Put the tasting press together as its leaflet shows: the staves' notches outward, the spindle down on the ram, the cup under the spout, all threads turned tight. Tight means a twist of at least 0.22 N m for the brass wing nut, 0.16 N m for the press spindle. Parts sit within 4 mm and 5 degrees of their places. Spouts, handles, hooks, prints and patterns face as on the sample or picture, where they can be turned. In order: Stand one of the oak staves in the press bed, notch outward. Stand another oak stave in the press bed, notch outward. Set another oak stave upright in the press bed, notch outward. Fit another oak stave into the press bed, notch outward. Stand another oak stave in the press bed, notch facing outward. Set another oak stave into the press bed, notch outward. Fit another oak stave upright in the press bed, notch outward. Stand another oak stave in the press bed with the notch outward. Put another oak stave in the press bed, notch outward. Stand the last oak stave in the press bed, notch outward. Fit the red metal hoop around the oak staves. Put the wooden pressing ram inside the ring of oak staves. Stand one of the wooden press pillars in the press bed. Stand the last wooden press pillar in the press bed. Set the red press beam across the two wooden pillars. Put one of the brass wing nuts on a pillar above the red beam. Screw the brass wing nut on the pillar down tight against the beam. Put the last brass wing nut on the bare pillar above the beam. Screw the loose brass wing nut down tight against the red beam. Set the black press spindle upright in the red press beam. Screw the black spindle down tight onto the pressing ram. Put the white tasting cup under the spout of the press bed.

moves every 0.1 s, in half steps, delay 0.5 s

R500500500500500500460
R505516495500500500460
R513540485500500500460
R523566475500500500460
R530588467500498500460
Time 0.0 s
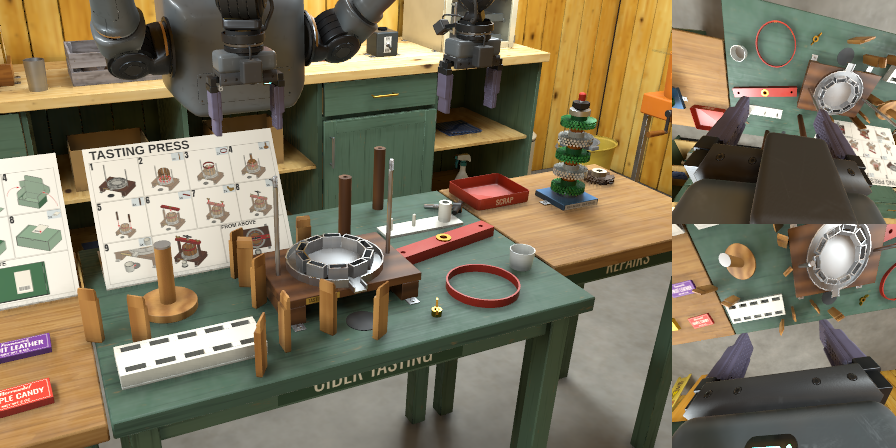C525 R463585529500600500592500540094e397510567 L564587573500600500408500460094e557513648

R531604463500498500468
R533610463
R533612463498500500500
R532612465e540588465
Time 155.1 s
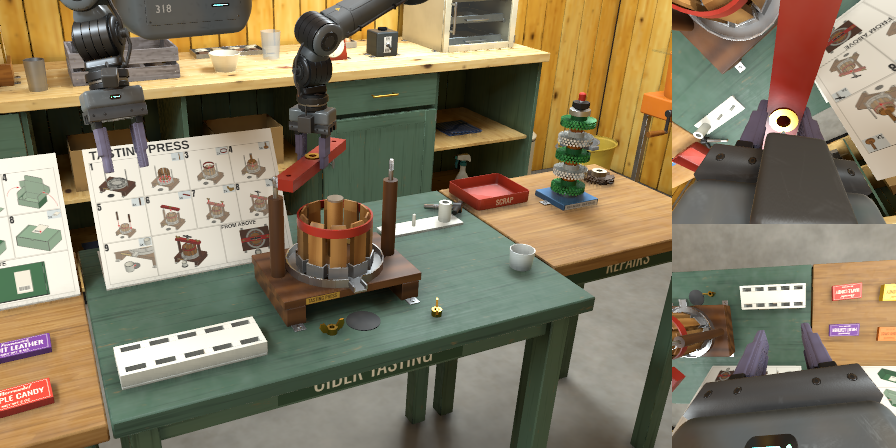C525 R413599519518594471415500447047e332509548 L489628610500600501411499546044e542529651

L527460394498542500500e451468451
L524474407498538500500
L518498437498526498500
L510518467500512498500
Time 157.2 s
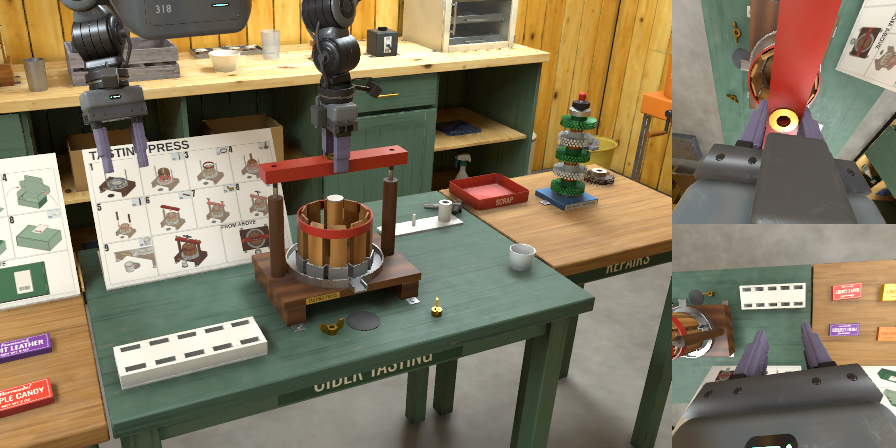C525 R413599519518594471415500447047e332510548 L501615565500600500460500592044e524515629

L500534500
L502526498
L500522500
L500518500
L500510500
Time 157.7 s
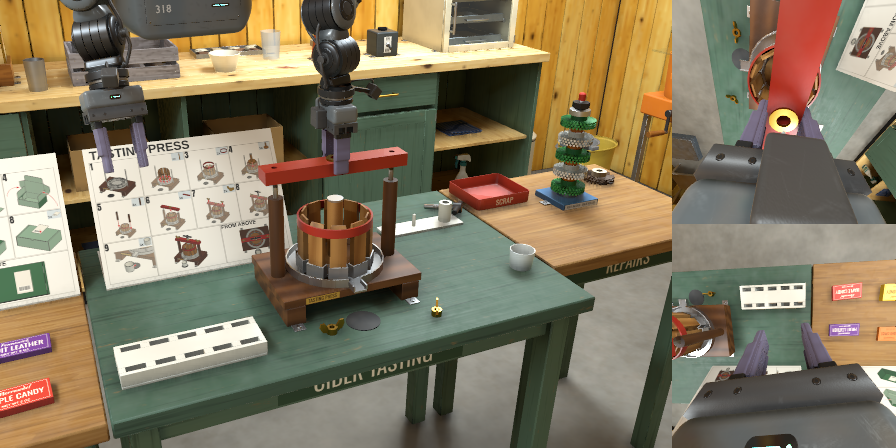C525 R413599519518594471415500447047e332510548 L501617565500600500460500592044e523516628

L500504500
hold
hold
L500508502500500500515
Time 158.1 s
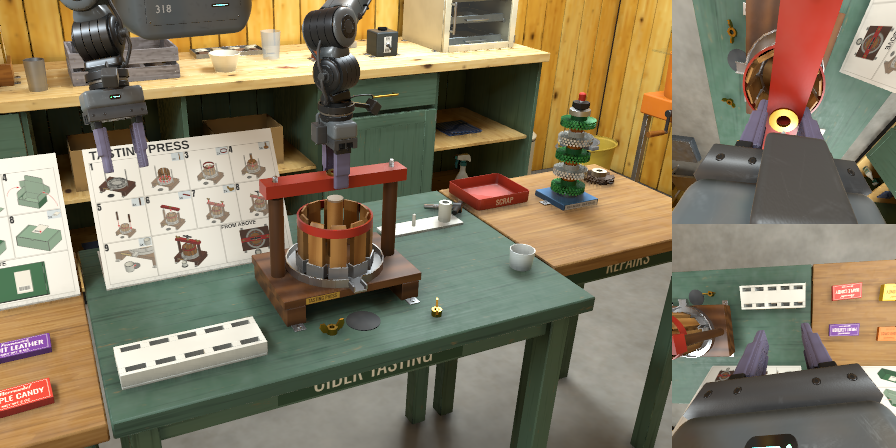C525 R413599519518594471415500447047e332510548 L501624566500600500460500592044e523520627

hold
hold
hold
hold
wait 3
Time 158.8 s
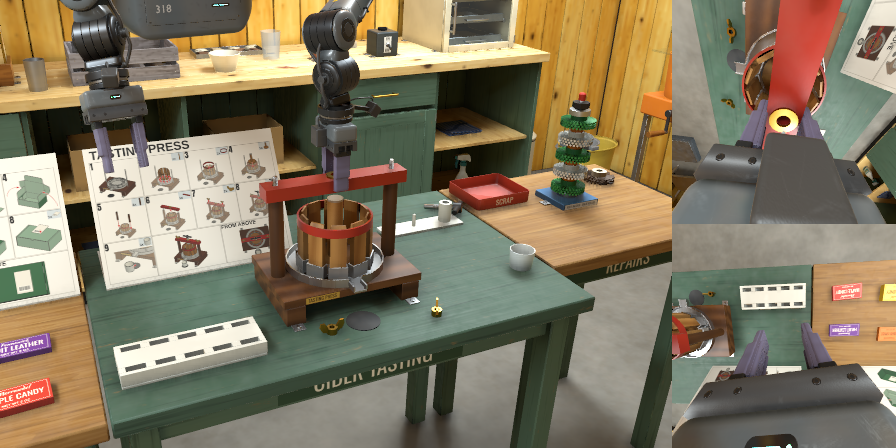C525 R413599519518594471415500447047e332510548 L501625565500600500460500592044e523521627

R500472500 L500476500e498480500
R500440500 L500450498
R502408498 L502428498
R500390500 L500418502
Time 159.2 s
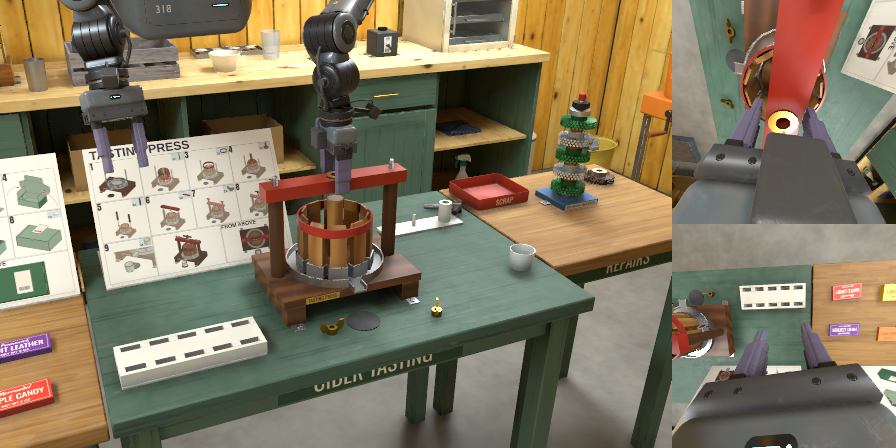C525 R413599519518594471415500447047e332510548 L501626566500600500460500592059e523522627

R500380500 L500400500
R500386500e499440525 L500388498e495434517
R500410500e501440526 L500384500e488424519
R500438498e502456520 L498384500e477416519
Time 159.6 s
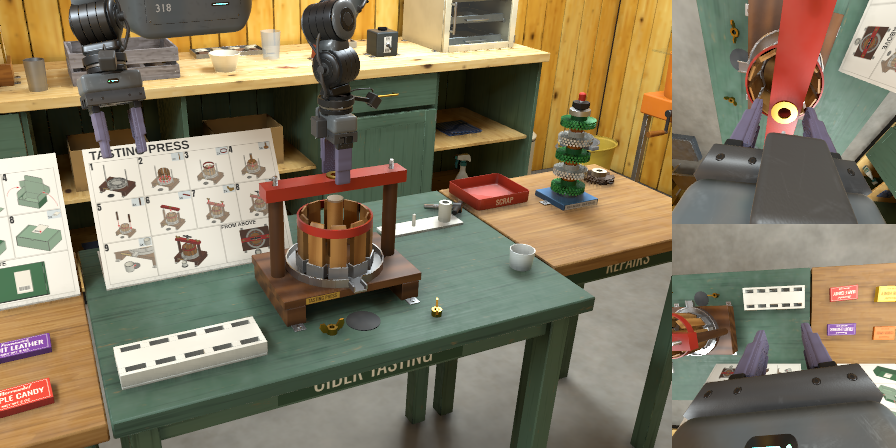C525 R413590519518594471415500447047e331507549 L501618565500600500460500592059e523517628

R500468500e502476510 L498384500e468410521
L500386498e466418521
L500396500e463428520
L500412500e463438518
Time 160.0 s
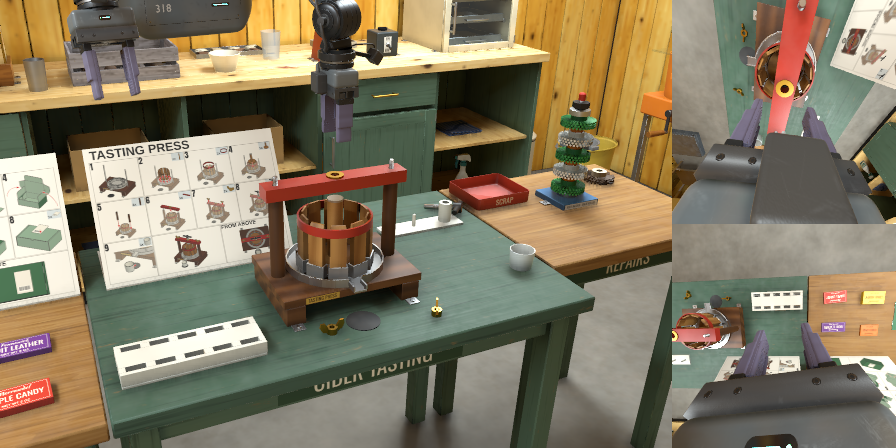C525 R413565519518594470415500447047e329497553 L501596565500600500460500592059e524505632

L500444500e474462512
L500476500
hold
hold
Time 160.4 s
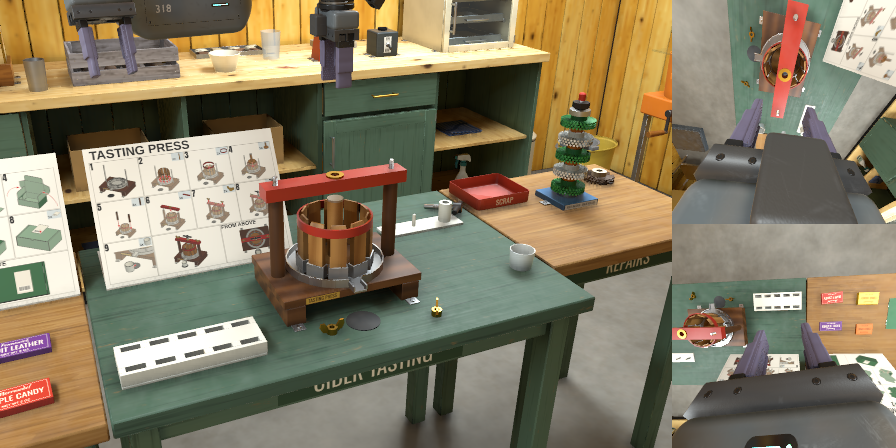C525 R413560519518594471415500447047e330491556 L500568565500600500460500592059e516483637

hold
B501501499
B507507492
B517517479
